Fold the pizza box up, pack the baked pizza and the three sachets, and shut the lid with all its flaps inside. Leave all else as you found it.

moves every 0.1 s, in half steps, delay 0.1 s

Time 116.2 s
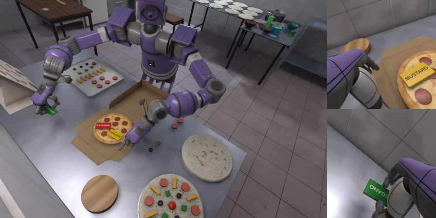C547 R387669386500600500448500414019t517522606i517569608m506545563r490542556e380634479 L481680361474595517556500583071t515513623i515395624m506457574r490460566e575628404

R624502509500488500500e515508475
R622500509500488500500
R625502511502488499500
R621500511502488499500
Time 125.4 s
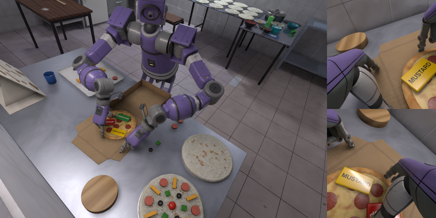C547 R452684383518596520464526410073t515488623i515608623m506544574r490540566e406647453 L481688362474595517556501583072t516513623i515395624m506457574r490460566e575632405

R540500556i500496501e496512511
R537502555i500496501e497510508 Lt498497501i500498499
R538500557
R539500554
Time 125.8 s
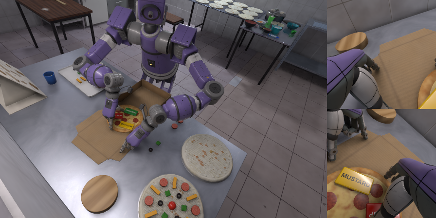C547 R460684395518596520464525410072t515488623i515606623m506544574r490540566e405650456 L481688362474595517556500583072t516513623i515395624m506457574r490460566e575632405

R539500554i501496501
R538500553i501496501 Lt498496501i500497499
R538500553i501495502e506500495
R538500553i500494502e498482487 Li500497499
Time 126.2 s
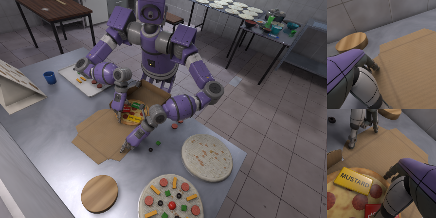C547 R470684409518596520464526410071t515488623i516603624m506544574r490540566e407653457 L481688362474595517555500583072t515513623i515395624m506457574r490460566e575632405

R537500555i500493502e498472481
R538502557i500493502e502470477 L500508500500500500500
R537500553e506470475 Lt498496501
R532500544i500495501e508472476
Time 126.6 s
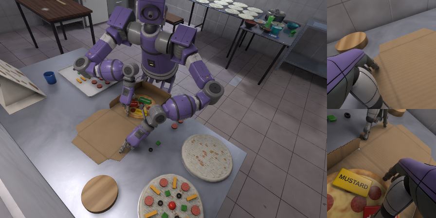C547 R478684421518596520464525410069t515488623i516599626m506544574r490540566e407647452 L481688362474595517555500583072t515513623i515393623m506457574r490460566e575632405

R525502534e510476480
R517502523i500497500e508482485 Li499500500
R512500516i500498500e506486488
Re502486490 Lt498495501i500501500
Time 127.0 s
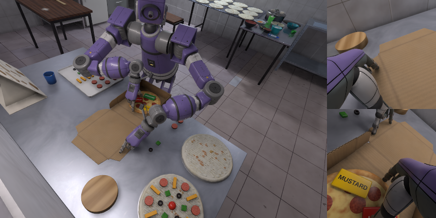C547 R482684428518596520464525410067t515488623i515597626m506544574r490540566e409643449 L481688362474595517555500583072t515513623i515393623m506457574r490460566e575632405

R500498500e497482493 L502504499
R497490495e494476492 L502496499
R493478490i500498501e489464492 L500482500e504486498
R483452493i500506499e481430487 L500460500i500501501e505478497
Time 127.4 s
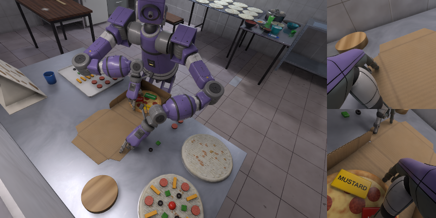C547 R483683428518596521464526410067t515488623i515595626m506544574r490540566e409640447 L481688362475595517555499583070t514511623i515394623m506457574r490460566e575632405

R477432498i500509498e474402488 L500448500t501502500e505476497
R486452502i500509498e482430495 L500466500t502503499
R496482500 L500488500t502503499
hold
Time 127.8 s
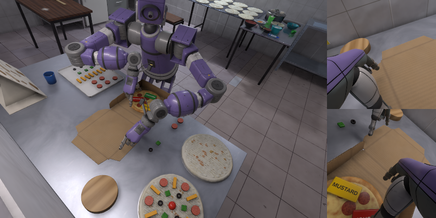C547 R479672428518596521464526410071t515488623i515603624m506544574r490540566e404624445 L481680362474595517555500583069t514510623i515394624m506457574r490460566e576627404

hold
hold
hold
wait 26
R473500491491482500500t500502500i500499500 L503502501495518503500t500494502i500501501
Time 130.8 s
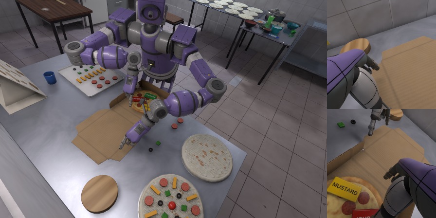C547 R479672427518596521464526410072t515488623i515605624m506544574r490540566e404624445 L481680362474595517555500583071t515512623i515395624m506457574r490460566e576627404

R448500478482466500500t500507502i500494502 L504502505489536505500t500487502i500506502
R436498473479460499500t500512501i500489501 L504502505487544506500t500485500i500511502
R438498472479458499500t500514500i500484497 L506502504487544506500t500487496i500512501
R439498474479458499500t500511497 L509502505487544506500t500490490i500510497
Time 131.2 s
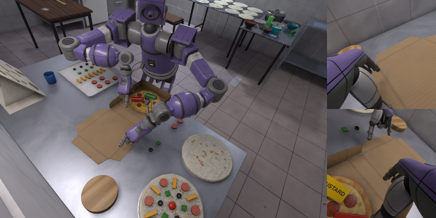C547 R470672423515598514484516403062t515494625i515599626m506544574r490540566e393623456 L481680363475595517572507569056t516500625i515401626m506457574r490460566e577627405

R437500475479458499500t500510491i500490489 L507504505486544507500t500489484i499509492
R437500475479460499500t500512483i500489485 L504502505486544507500t500494489i500511484
R439500474481460498500i500496493e460486583 L505504506487546504500t500495492i501510485
R438500472481458498500t500504492i501497494e468482577 L507502505487546504500t499496498i500501501
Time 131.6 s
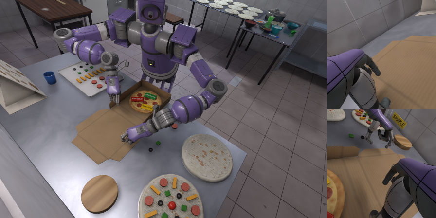C547 R457672417512599503515501401036t516511616i515580614m506544574r490540566e380622475 L483681364476596515590516541034t516486610i515417617m506457574r490460566e578630406

R436498473479458499500t499500500i500500499 L507502505487546506500t500489496i500505503m500500498r500500498
R436500473478458500500t500505500i501494497m500500498r500501498 L506502504486546507500t500500501i500501498m500500501r501500500
R438500472479458499500t500501500i500501500m500499500r500501500 L506504504486544507500t500497500i501508493m500500499r500500499
R438500472479458499500t500504498i500497499m500500499r500500499 L504504505487542504500t501494499i502510492m500500497r500500497
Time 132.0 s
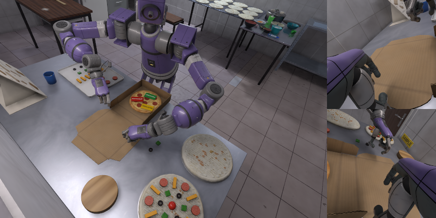C547 R442672410514599492548486413027t516517608i516576609m506544573r490540565e374618492 L485681365476596513597524502024t516480607i516424611m506457574r490460565e573635405

R441504475480462501500t500499499i500501499m500500501r500500501 L504504505488540503500t500503499i500498497m500500501r500500501
R453534480485470501500m500500501e502536508 L507504505487542504500r500500502e474500488
R471568485488478499500e506552499 L507502505487542506500
R486560493493488499500i500501500 L505500502493530503500
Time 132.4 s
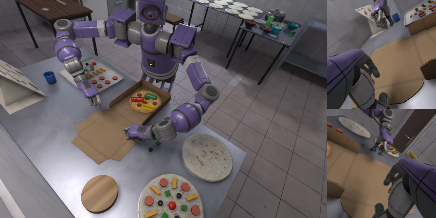C547 R430677405518597484567476430027t516517607i516577608m506544574r490540566e374624494 L486682366476597510592526470026t516482607i516424607m506457574r490460566e568636403

R495524498
hold
hold
hold
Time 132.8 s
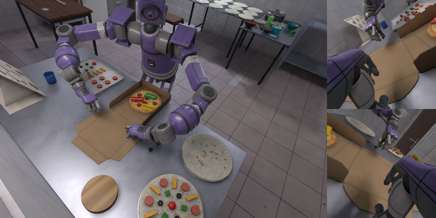C547 R429682404519596482569474433028t516517607i516577608m506543574r490541566e374626494 L486682366476597511588526461028t516484607i516423607m506457574r490460566e566636402

hold
hold
L499502498
hold
hold
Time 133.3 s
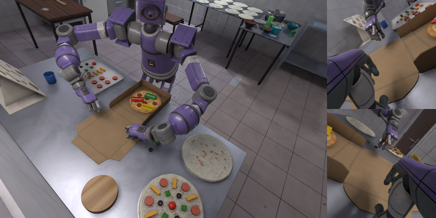C547 R429682404519597482569474433028t516517607i516577608m506543574r490541566e374625494 L486682366476597511589526461028t516484607i516423607m506457574r490460566e566636402

hold
R499514498500498500500 L499514498
R496530497 L499530498
R499536498 L497536499
R499532498 L499532498498500501500
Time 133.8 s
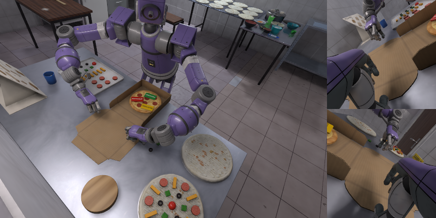C547 R429686404519597482570474433028t516517607i516577608m506543574r490541566e375628493 L486686366477597511589526461028t516484607i516423607m506457574r490460566e564638402

R502524499 L498524501
R504518498 L497518504
R505512497 L495510503
R505504496 L494506505
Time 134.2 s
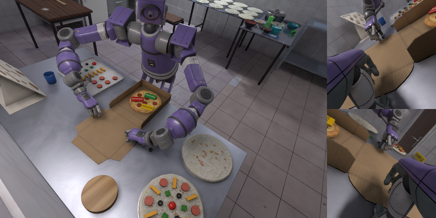C547 R429691403519597482570474433028t516517607i516577608m506543574r490541566e376630492 L485691366476597510588526461028t516484607i516423607m506457574r490460566e564640403

R512504492 L488506508
R517504490t500499500 L485506510
R519504489 L484506512t501500500
R521504488 L480506514
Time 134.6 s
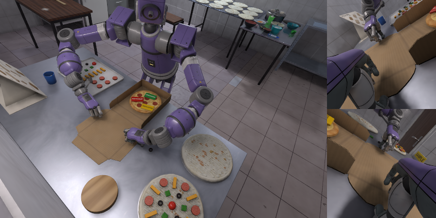C547 R431690402518597482570475433031t515515607i516577608m506543574r490541566e376630490 L484690367477597509589525461030t515485607i516423607m506457574r490460566e563640403

R519502489500500500500t502503499 L480504514502500499500t502497499
R519500489502500499500t502505499 L480502514t502495499
R517496490503500501500t502507498e502490481 L482498513501502497500t502493498
R518494491504500503500t502509497e501486479 L482496513500502496500
